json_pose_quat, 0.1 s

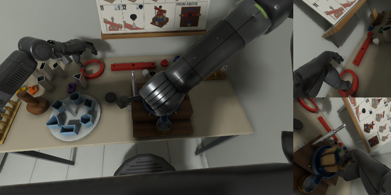R 339 -93 196, 4 -33 -94, 100 2 3, 13, tips 15 33 125, 23 61 125, 6 61 125, -10 40 64, -22 40 58. L 589 230 150, 21 -15 -97, -79 56 -26, 70, tips 15 -4 124, 23 -89 125, 6 -89 125, -10 -41 65, -22 -39 59. Base. Head -4 57. Camera 76 -3 624, 51 -4 -86, -8 -100 0
{"right": {"position": [0.339, -0.093, 0.196], "rotation": [0.130, 0.691, 0.703, -0.105], "gripper": 0.013, "thumb": [0.015, 0.033, 0.125], "index": [0.023, 0.061, 0.125], "middle": [0.006, 0.061, 0.125], "ring": [-0.010, 0.040, 0.064], "little": [-0.022, 0.040, 0.058]}, "left": {"position": [0.589, 0.230, 0.150], "rotation": [0.059, -0.457, 0.880, -0.114], "gripper": 0.070, "thumb": [0.015, -0.004, 0.124], "index": [0.023, -0.089, 0.125], "middle": [0.006, -0.089, 0.125], "ring": [-0.010, -0.041, 0.065], "little": [-0.022, -0.039, 0.059]}, "base": [0.000, 0.000, 0.000], "head": [-0.076, 1.001]}

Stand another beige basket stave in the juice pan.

{"right": {"position": [0.357, -0.097, 0.209], "rotation": [0.101, 0.694, 0.707, -0.092], "gripper": 0.017, "thumb": [0.015, 0.031, 0.125], "index": [0.023, 0.063, 0.125], "middle": [0.006, 0.063, 0.125], "ring": [-0.010, 0.041, 0.066], "little": [-0.021, 0.040, 0.059]}, "left": {"rotation": [0.060, -0.457, 0.880, -0.114], "thumb": [0.015, -0.005, 0.124]}}
